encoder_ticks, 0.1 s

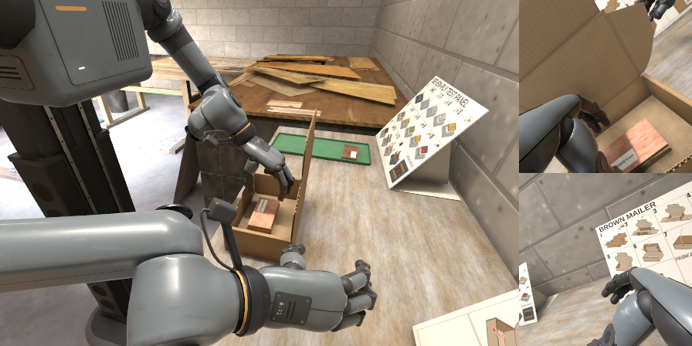R joints 11 60 -33 104 77 -13 50, 605 -208 154, 20 86 -47, 98 -22 0, 70, tips 17 4 124, 28 90 125, 6 90 125, -16 90 121. L joints 20 32 -63 117 -4 -82 73, 458 25 86, 2 0 -100, -100 2 -2, 63, tips 16 -5 124, 27 -85 125, 6 -85 125, -13 -41 59. Torso joints 735. Base. Camera 572 -460 454, -22 82 -53, 96 26 0
2172,2730,1678,3234,2922,1905,2619,70,17,4,124,28,90,125,6,90,125,-16,90,121,2274,2417,1328,3381,1999,1113,2877,63,16,-5,124,27,-85,125,6,-85,125,-13,-41,59,735,0,0,2048

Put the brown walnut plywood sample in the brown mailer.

2170,2727,1679,3235,2912,1904,2625,70,17,4,124,28,90,125,6,90,125,-16,90,121,2250,2492,1365,3480,2029,1094,2857,63,17,-7,124,28,-85,125,6,-86,125,-13,-40,64,736,0,0,2048
